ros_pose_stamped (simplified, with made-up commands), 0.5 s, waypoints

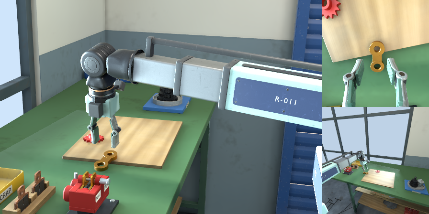R 681 -147 894, 1 -19 -98, -99 15 -4, 46. Base. Camera 283 982 1350, 21 -93 -29, -97 -22 2
pose: {position: {x: 0.6810, y: -0.1467, z: 0.8941}, orientation: {x: 0.647, y: -0.756, z: 0.077, w: 0.057}}
gripper: {position: 0.0459}
base: {forward: 0.0000, left: 0.0000, turn_left: 0.000}

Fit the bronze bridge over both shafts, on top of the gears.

pose: {position: {x: 0.6797, y: -0.1445, z: 0.8448}, orientation: {x: 0.644, y: -0.760, z: 0.074, w: 0.058}}
base: {forward: -0.0002, left: 0.0000, turn_left: 0.000}
